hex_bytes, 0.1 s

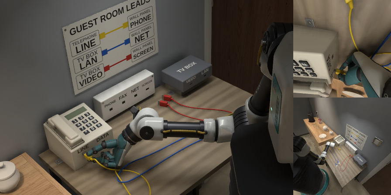R -250 1018 1137, -98 2 -18, 3 100 -6, 0, tips 12 37 124, 16 59 125, 6 45 62, -10 43 56, -22 41 51. Base. Camera 1070, -4 57 82, 100 7 0

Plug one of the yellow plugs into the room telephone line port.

80E800805800800800FFF7FD81D7E58007E67E5800800800800800800800800800800800800
